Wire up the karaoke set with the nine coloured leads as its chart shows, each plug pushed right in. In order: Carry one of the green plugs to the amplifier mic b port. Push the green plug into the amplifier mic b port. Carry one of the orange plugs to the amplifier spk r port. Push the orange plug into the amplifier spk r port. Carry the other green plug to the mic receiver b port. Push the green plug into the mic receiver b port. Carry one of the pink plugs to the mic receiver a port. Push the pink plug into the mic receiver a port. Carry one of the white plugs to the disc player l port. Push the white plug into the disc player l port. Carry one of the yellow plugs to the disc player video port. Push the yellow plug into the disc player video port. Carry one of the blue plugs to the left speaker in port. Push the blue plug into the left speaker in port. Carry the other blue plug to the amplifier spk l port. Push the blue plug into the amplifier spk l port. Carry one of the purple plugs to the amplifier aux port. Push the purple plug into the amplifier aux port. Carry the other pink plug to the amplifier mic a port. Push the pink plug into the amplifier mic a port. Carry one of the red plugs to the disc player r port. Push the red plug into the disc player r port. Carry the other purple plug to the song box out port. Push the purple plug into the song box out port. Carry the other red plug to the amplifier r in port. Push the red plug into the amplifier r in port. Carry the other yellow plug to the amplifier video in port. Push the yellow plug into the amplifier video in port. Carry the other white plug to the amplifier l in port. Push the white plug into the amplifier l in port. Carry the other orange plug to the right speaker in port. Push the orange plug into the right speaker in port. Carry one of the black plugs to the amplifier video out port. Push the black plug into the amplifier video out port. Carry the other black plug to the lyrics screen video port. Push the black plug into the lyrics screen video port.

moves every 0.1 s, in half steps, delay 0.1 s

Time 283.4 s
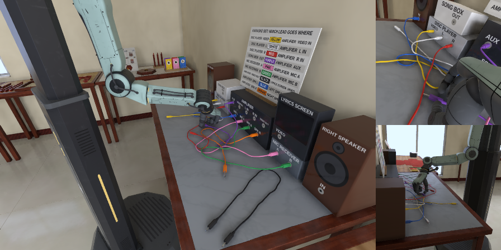C529 R516628475479596520569500573009t522537629i524576631m508553590r487548580e429550436

R500506500
hold
hold
Rt499502500i500497500
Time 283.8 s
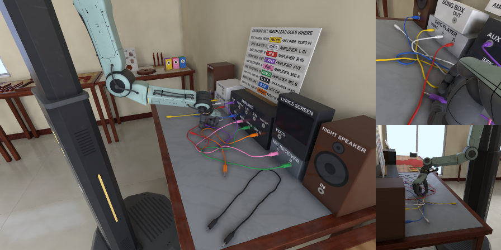C529 R516629475479596521569500573008t523537628i524576631m508553590r487548580e429550436

Rt499504500i500495500
hold
Ri501495500
Ri501495500
Rt500502501i501495500
